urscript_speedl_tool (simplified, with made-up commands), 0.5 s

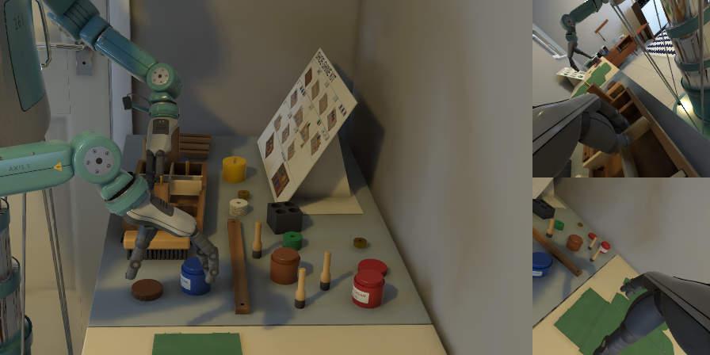R -113 636 1035, 0 100 0, 100 0 8, 96, tips 15 -12 123, 24 105 124, 6 106 125. L -202 734 1564, -1 100 -6, -9 6 99, 1, tips 15 -39 124, 24 -54 126, 6 -56 125. Base. Camera 800, 2 41 91, 100 -5 0

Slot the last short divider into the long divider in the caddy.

right: speedl(in_tool([0.000, 0.000, 0.000, 0.00, 0.00, 0.00]), a=5)
right: rq_move(0)
right: set_thumb([0.000, 0.000, 0.000])
right: set_index([0.000, 0.000, 0.000])
right: set_middle([0.000, 0.000, 0.000])
left: speedl(in_tool([0.004, 0.001, 0.008, 0.00, 0.00, 0.00]), a=5)
left: rq_move(255)
left: set_thumb([0.000, -0.004, -0.002])
left: set_index([0.000, 0.000, 0.000])
left: set_middle([0.000, 0.000, 0.000])
set_base([0.000, 0.000, 0.000])
